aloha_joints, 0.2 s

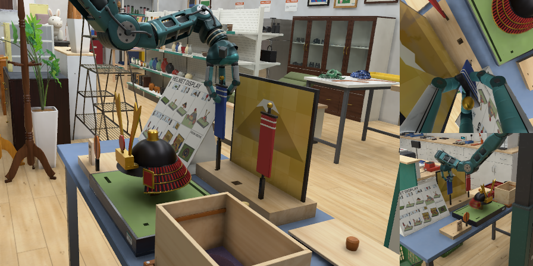R joints -8 36 72 -47 -91 -120, 593 -31 1020, -1 -18 -98, -48 87 -15, 2, tips 0 -6 151, 13 8 152, -6 3 151. Torso joints 813. Base. Camera -27 -951 1208, 49 83 -26, 86 -50 5
[-0.148, 0.622, 1.255, -0.820, -1.586, -2.095, 0.01, 0.000, -0.006, 0.151, 0.013, 0.008, 0.152, -0.006, 0.003, 0.151, 0.813, 0.000, 0.000, 0.000]

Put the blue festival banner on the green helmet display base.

[-0.149, 0.630, 1.286, -0.822, -1.615, -2.125, 0.16, 0.000, 0.015, 0.136, -0.018, -0.009, 0.129, 0.021, -0.013, 0.127, 0.813, 0.000, 0.000, 0.000]
